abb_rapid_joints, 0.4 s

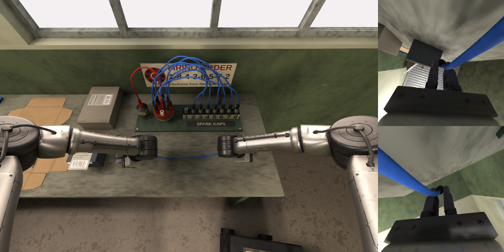R joints 85 26 -127 97 59 -99 0, 501 -269 66, 16 -75 -64, 96 -3 27, 14. L joints 86 29 -126 101 66 -101 3, 468 275 76, 3 75 -66, -97 -13 -19, 14. Torso joints 393. Base. Head 0 58. Camera 229 0 708, 53 0 -85, 0 -100 0
T_ROB_R: MoveAbsJ [84.9,26.4,-126.8,97.1,58.8,-98.8,0.3], vmax, fine, tool0;
T_ROB_R: g_MoveTo 13.9;
T_ROB_L: MoveAbsJ [86.0,28.5,-126.2,100.9,66.4,-101.2,2.9], vmax, fine, tool0;
T_ROB_L: g_MoveTo 13.9;
Set_torso [393.0];
Set_base [0.0,0.0,0.0];
Set_head [-0.1,57.9];

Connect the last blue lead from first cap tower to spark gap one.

T_ROB_R: MoveAbsJ [86.7,32.5,-120.5,103.6,49.1,-88.5,14.5], vmax, fine, tool0;
T_ROB_R: g_MoveTo 0.0;
T_ROB_L: MoveAbsJ [90.6,37.6,-121.5,110.0,60.3,-91.1,13.0], vmax, fine, tool0;
T_ROB_L: g_MoveTo 0.0;
Set_torso [394.7];
Set_base [-0.1,0.1,0.0];
